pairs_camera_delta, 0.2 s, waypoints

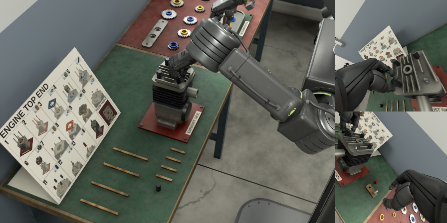R 181 -301 1494, -1 69 73, -99 -10 9, 15, tips 13 20 104, 13 58 105, 5 37 62, -8 34 55, -18 33 50. L 34 -110 1354, -2 69 72, 100 -3 5, 0, tips 3 -29 105, 23 -46 106, 5 -37 58, -9 -34 52, -18 -35 47. Base. Camera 1954, 1 -68 -73

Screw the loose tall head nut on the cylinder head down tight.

R: position x=+0 y=+0 z=+0 rotation rx=+0.1 ry=+0.2 rz=+0.4 grip=+1 thumb thumb_x=-1 thumb_y=+0 thumb_z=+0 index index_x=-1 index_y=+0 index_z=+0 middle middle_x=+0 middle_y=+0 middle_z=+0 little little_x=+0 little_y=+0 little_z=+0 | L: position x=+1 y=+0 z=+0 grip=+10 thumb thumb_x=+9 thumb_y=+7 thumb_z=+0 index index_x=-8 index_y=-6 index_z=+0 middle middle_x=+0 middle_y=+0 middle_z=-1 ring ring_x=+0 ring_y=+0 ring_z=+0 little little_x=+0 little_y=+0 little_z=+0 | base forward=+0 left=+0 turn_left=+0.0
